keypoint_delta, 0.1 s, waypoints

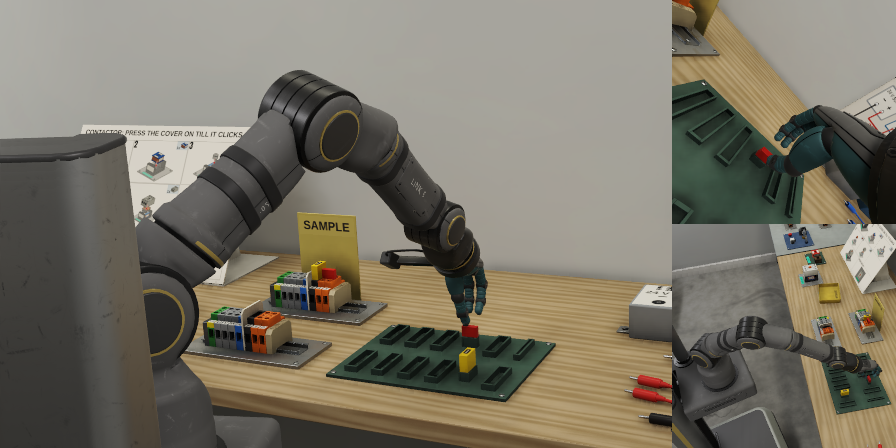R 156 498 1441, 8 98 16, 47 -18 87, 21, tips 12 23 104, 20 56 105, 6 56 105. Base. Camera 555, -2 24 97, 100 7 0

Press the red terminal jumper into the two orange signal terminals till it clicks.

R500514500502499504498501496t500500500i500500500m500499500 B500500500
